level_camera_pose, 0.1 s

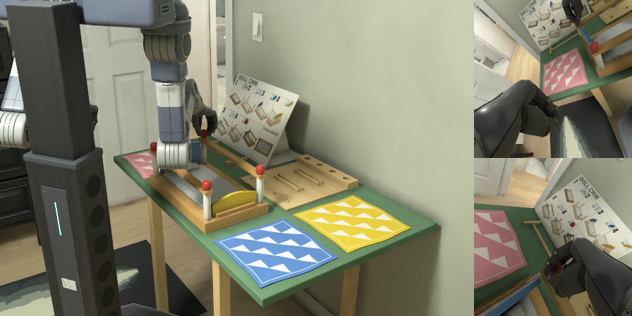R -133 627 1679, 3 100 7, 38 -8 92, 0, tips 17 45 119, 24 45 119, 1 74 128, -12 57 122, -28 60 109. L -506 582 1584, 0 100 0, -66 0 -75, 0, tips 13 -42 123, 22 -49 125, 3 -50 125, -13 -51 121, -28 -53 109. Base. Camera 783, 0 40 92, 100 0 0
R467657670503600507538492592000t500500500i500500500m500500500r500500500l500500500 L374645646500600500434500425000t500500500i500500500m500500500r500500500l500500500 B500500500

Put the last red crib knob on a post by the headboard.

R467659670502600507538493592000t503527484i496496498m504475492r500499500l500498500 Lt501497500i500497500m500501500r500499500
